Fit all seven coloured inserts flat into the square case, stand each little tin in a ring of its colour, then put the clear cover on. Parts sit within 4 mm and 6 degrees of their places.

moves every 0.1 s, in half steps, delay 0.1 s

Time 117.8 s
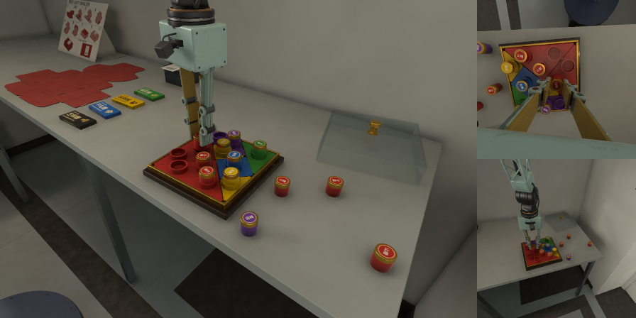C536 R479582393500600500432500573033e427393371

hold
hold
hold
R502504501
R503508502
R503512502
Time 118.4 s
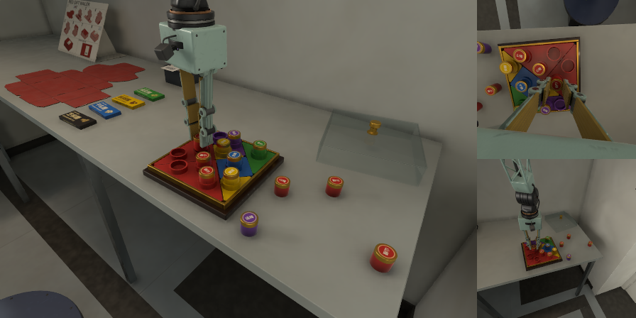C536 R479583393500600500432500573033e428394372

R500514500
R500516500
R500514500
R500508500
hold
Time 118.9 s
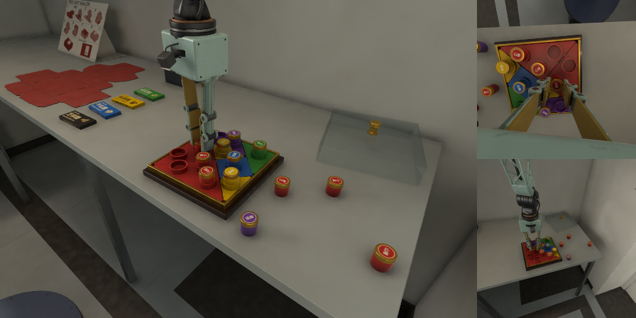C536 R479587394500600500432500573033e431397373

hold
R500500500500500500510
R500502500500500500509
hold
R500500500
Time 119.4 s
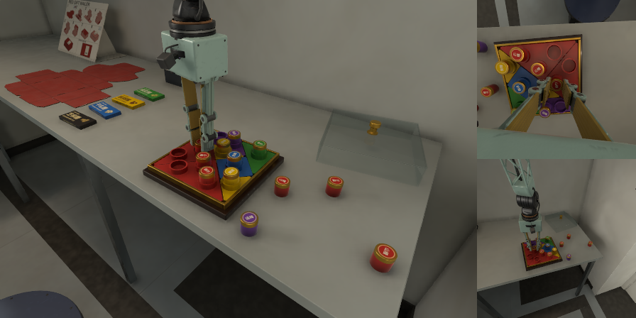C536 R479587394500600500432500573035e431397373

hold
hold
hold
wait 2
R500486500
R500472500
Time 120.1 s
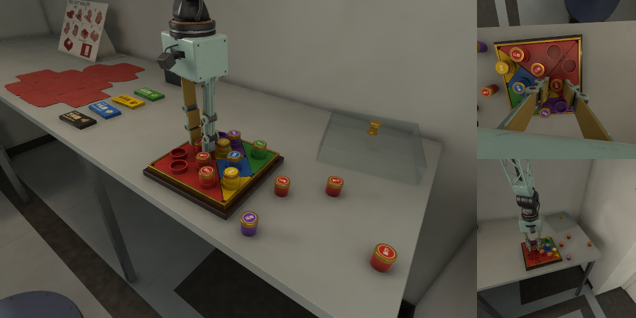C536 R479587394500600500432500573042e431397373

R498464499
R501470498
R510480493
R523492482
R549500456
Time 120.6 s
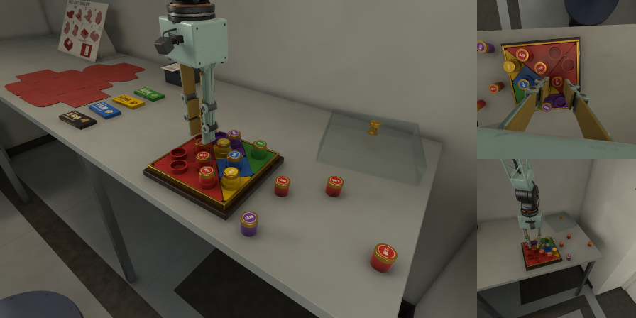C536 R480580393501600500432501573042e426392370

R577502435
R596498419
R601500415
R602500411
R604500410
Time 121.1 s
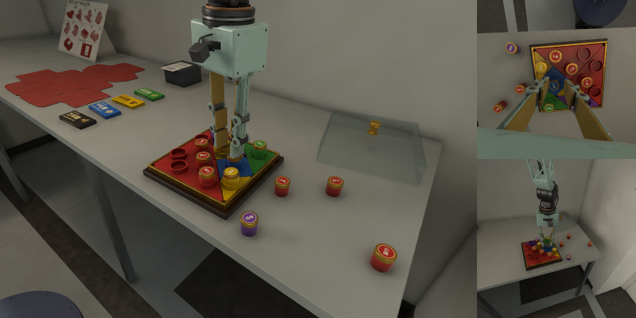C536 R499579376499600501432499573042e436397358

R604500410
R603502412
R602502411
R604500410
R604500410
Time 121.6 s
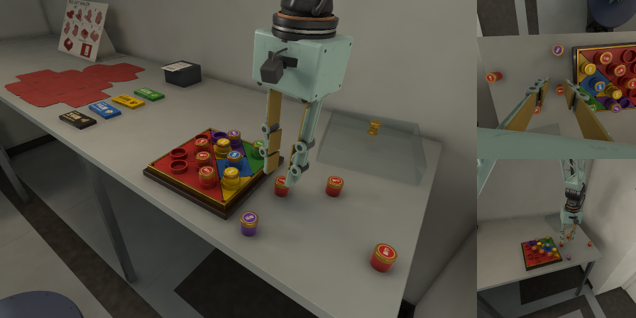C536 R526579353498600501432498573042e449407343

R603502412
R603508412
R599514414
R588528426
R569538442
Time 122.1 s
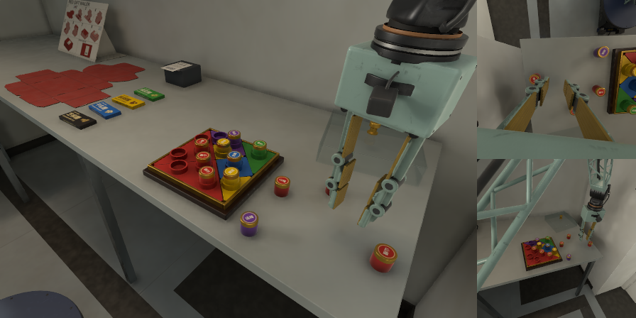C536 R553580330498600501432498573042e462422328

R546532464
R524520480
hold
R503502500
hold
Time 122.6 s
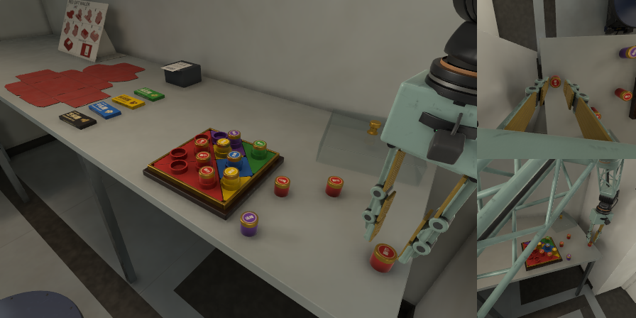C536 R563587320499600501432499573042e468433323

hold
R502522501
R504538501
R504544501
R502532501
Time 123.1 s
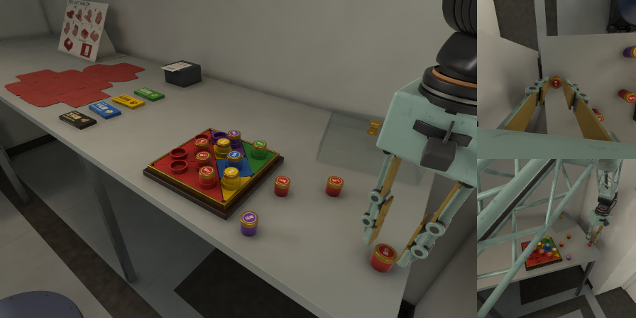C536 R564590320500600500432500573042e469435323

R500518500
hold
hold
hold
R500500500500500500486
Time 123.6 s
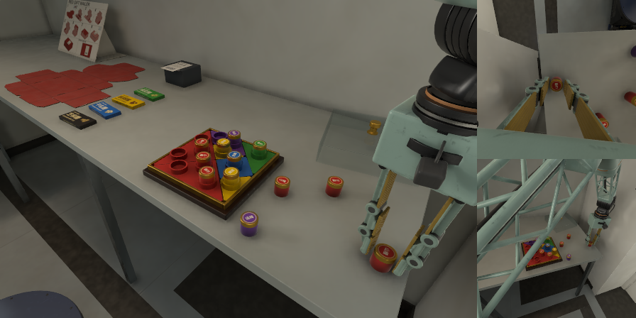C536 R564595320500600500432500573042e471437323

hold
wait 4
R500500500500500500494
hold
hold
R499490502
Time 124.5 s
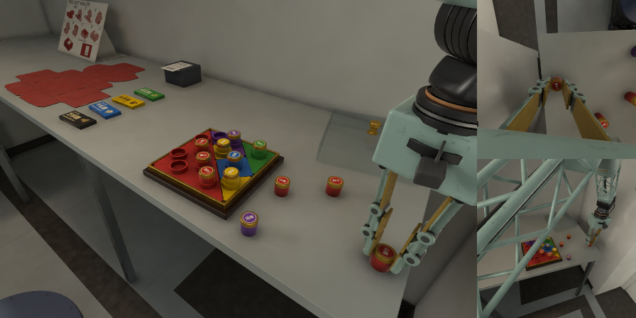C536 R564595320500600500432500573033e471437323

R491476506
R469448519
R441428534
R412420550
R392432560
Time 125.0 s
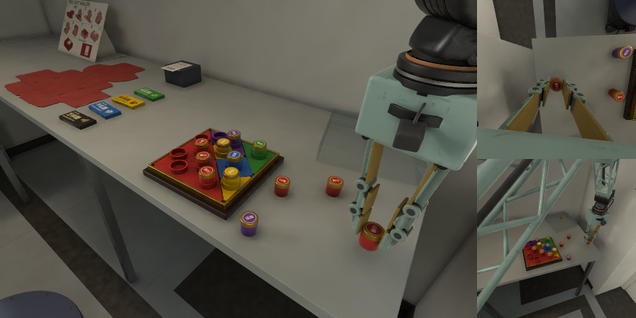C536 R555583326502600500432502573033e465426326

R383456566
R381476569
R382492568
R380500567
R380500567
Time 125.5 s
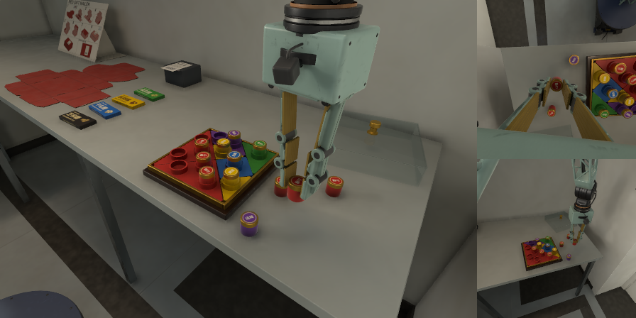C536 R525575343503600499432503573033e446403336

R382502568
R382502568
R382502568501500506500
R380502567
R383502566
